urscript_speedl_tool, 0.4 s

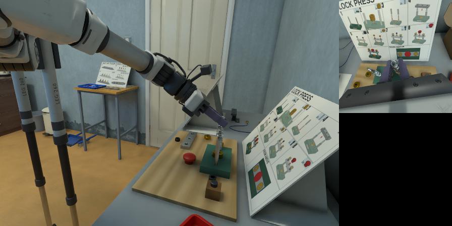R 158 171 496, 81 58 -8, -9 -1 -100, 18. Base. Camera 352, 1 29 96, 100 -4 0

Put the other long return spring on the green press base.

speedl(in_tool([-0.070, 0.001, 0.052, 0.02, 0.00, 0.00]), a=5)
rq_move(223)
set_base([0.000, 0.000, 0.000])
